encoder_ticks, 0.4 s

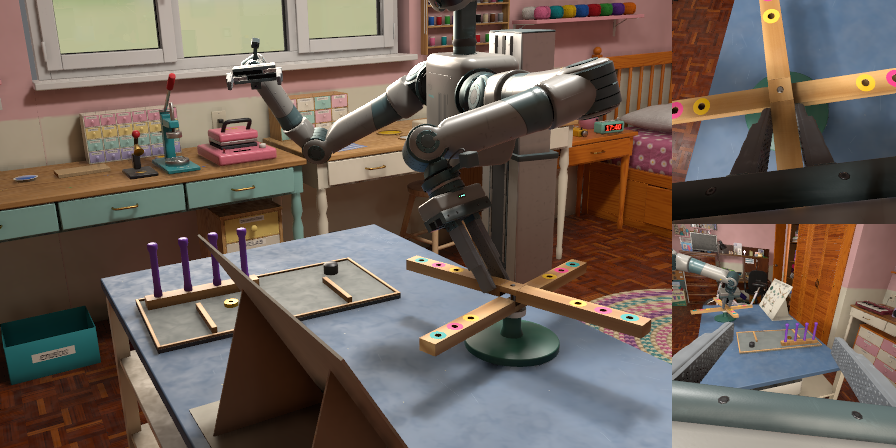R joints 52 29 -2 100 -71 85 -26, 618 -166 372, 13 99 -10, 99 -13 -5, 128. L joints 10 100 -24 96 -111 95 124, 345 818 107, -29 50 -81, 87 50 0, 29. Torso joints 597. Base. Camera 827 1809 548, -20 -93 -29, -97 22 -4
2636,2376,2024,3185,1239,3011,1749,128,2165,3185,1775,3136,785,3133,3460,29,597,0,0,2048

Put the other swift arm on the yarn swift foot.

2636,2376,2025,3185,1239,3011,1749,128,2163,3183,1768,3138,782,3126,3465,19,597,0,0,2048
